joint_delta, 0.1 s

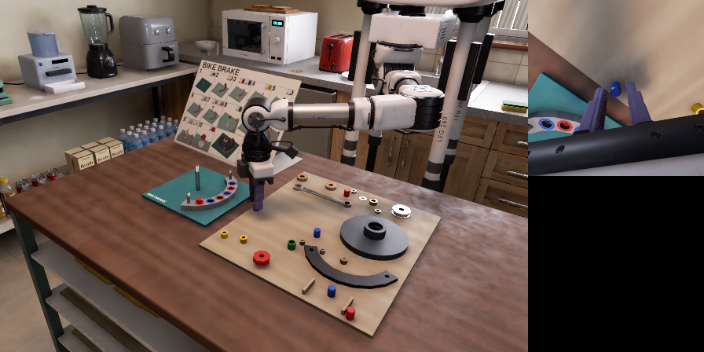R joints -33 93 93 92 87 87 -23, 778 -122 35, -1 0 -100, 58 81 0, 27. Torso joints 661. Base. Camera 1441 361 536, -73 -51 -46, -58 81 2

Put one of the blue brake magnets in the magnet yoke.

R500497503500504496500500
